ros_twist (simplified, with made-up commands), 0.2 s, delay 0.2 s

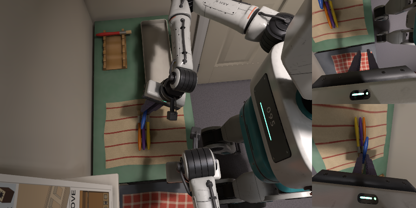R 450 -159 835, 44 -7 -89, 86 -25 45, 12. L 345 99 891, 1 0 -100, -100 4 -1, 24. Base. Camera 423 176 1674, -1 -39 -92, -99 10 -3

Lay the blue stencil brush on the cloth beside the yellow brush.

right_twist: {linear: {x: -0.017, y: 0.095, z: -0.085}, angular: {x: -0.11, y: -0.10, z: 0.30}}
right_gripper: {position: 0.009}
left_twist: {linear: {x: 0.000, y: 0.000, z: 0.000}, angular: {x: 0.00, y: 0.00, z: 0.00}}
left_gripper: {position: 0.024}
cmd_vel: {linear: {x: 0.000, y: 0.000}, angular: {z: 0.00}}
